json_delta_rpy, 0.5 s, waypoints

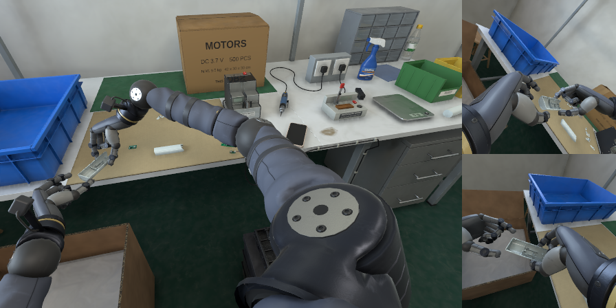R 663 -316 132, -8 45 -89, 98 21 2, 17, tips 16 24 124, 15 69 125, 6 45 63, -10 42 56, -22 42 51. L 646 -228 136, 24 -95 -18, -97 -24 0, 35, tips 15 -12 124, 15 -81 125, 6 -43 75, -10 -40 66, -21 -39 59. Camera 96 -72 578, 40 -65 -65, -85 -53 0

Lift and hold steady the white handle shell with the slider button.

{"right": {"position": {"x": 1.6, "y": 3.1, "z": 0.7}, "rotation": {"roll": 0.0, "pitch": 0.0, "yaw": 0.6}, "grip": 0.02, "thumb": {"thumb_x": 0.1, "thumb_y": 8.4, "thumb_z": -2.3}, "index": {"index_x": 0.5, "index_y": -7.8, "index_z": -1.9}, "middle": {"middle_x": 0.0, "middle_y": 0.0, "middle_z": -0.1}, "ring": {"ring_x": -0.2, "ring_y": 0.2, "ring_z": -0.3}, "little": {"little_x": 0.7, "little_y": -0.8, "little_z": 0.5}}, "left": {"position": {"x": 5.5, "y": -25.7, "z": -4.6}, "grip": 0.37, "thumb": {"thumb_x": -0.3, "thumb_y": 0.4, "thumb_z": 0.3}, "index": {"index_x": 0.2, "index_y": -0.5, "index_z": -0.3}, "middle": {"middle_x": 0.0, "middle_y": 0.0, "middle_z": 0.1}, "ring": {"ring_x": 0.0, "ring_y": 0.0, "ring_z": 0.1}, "little": {"little_x": 0.3, "little_y": 0.0, "little_z": 0.1}}}
